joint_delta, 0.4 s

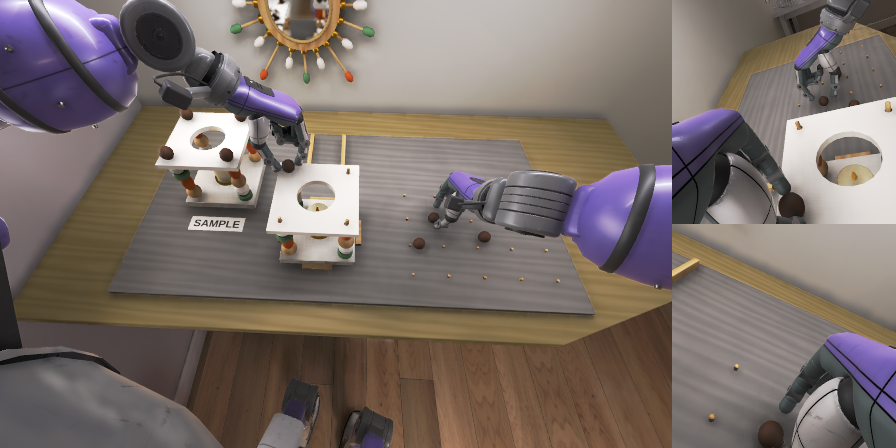R joints 108 42 -113 113 -147 49 -89, 496 -69 40, -3 17 -98, 98 18 0, 21, tips 15 22 125, 15 72 125, 6 43 74, -10 40 66. L joints 73 74 -51 118 97 -59 -11, 423 213 156, -13 -11 -98, -64 77 0, 13, tips 16 -27 124, 15 -65 125, 6 -45 63, -10 -43 56. Torso joints 444. Base. Head 20 59. Camera 145 23 493, 48 18 -86, 34 -94 0

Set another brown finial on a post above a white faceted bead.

R481493502487482493509489t500509500i500492500m500500500r500500500 L516498511502509478511496t499500500i501508500m500501512r500503511 B500500500 E500499
